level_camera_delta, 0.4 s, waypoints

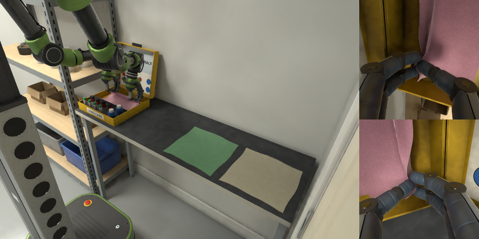R -225 664 1240, 18 95 24, 56 -30 77, 0, tips 0 -14 143, 12 -3 144, -12 -2 144. L -384 667 1344, 18 95 24, -56 30 -77, 0, tips 0 5 142, 12 -7 145, -12 -7 145. Base. Camera 718, 1 54 84, 100 -2 0

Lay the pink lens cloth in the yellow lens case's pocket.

R502502502t500511496i500491496m500492496 L502501503500500501500t500491496i500507497m500508497
